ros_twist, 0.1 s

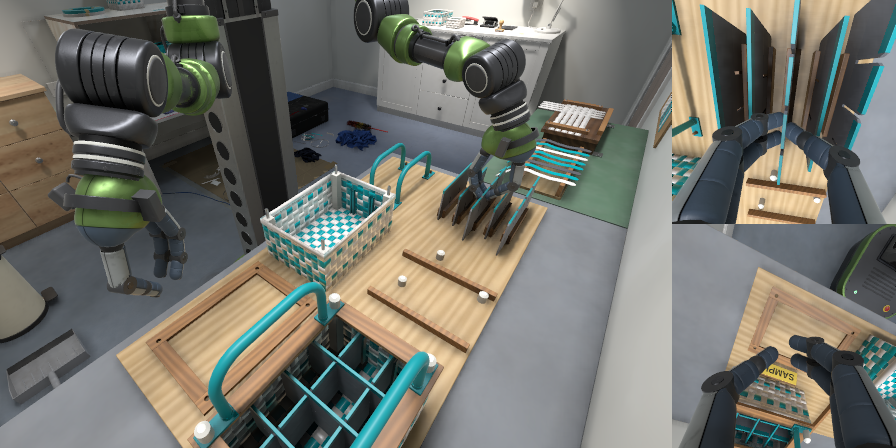R 403 -550 963, 0 0 -100, -49 87 0, 12, tips 0 -15 145, 12 14 147, -12 14 147. L 637 8 889, -9 0 -100, 100 0 -9, 0, tips 0 8 144, 12 -7 146, -12 -7 146. Base. Camera 758 -616 1273, -50 59 -64, 77 63 -3

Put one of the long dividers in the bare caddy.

right_twist: {linear: {x: 0.000, y: 0.000, z: 0.000}, angular: {x: 0.00, y: 0.00, z: 0.00}}
right_gripper: {position: 0.012}
right_thumb: {thumb_x: 0.000, thumb_y: 0.000, thumb_z: 0.000}
right_index: {index_x: 0.000, index_y: 0.000, index_z: 0.000}
right_middle: {middle_x: 0.000, middle_y: 0.000, middle_z: 0.000}
left_twist: {linear: {x: 0.003, y: 0.000, z: 0.049}, angular: {x: 0.00, y: 0.00, z: 0.00}}
left_gripper: {position: 0.000}
left_thumb: {thumb_x: 0.000, thumb_y: 0.000, thumb_z: 0.000}
left_index: {index_x: 0.000, index_y: 0.000, index_z: 0.000}
left_middle: {middle_x: 0.000, middle_y: 0.000, middle_z: 0.000}
cmd_vel: {linear: {x: 0.000, y: 0.000}, angular: {z: 0.00}}
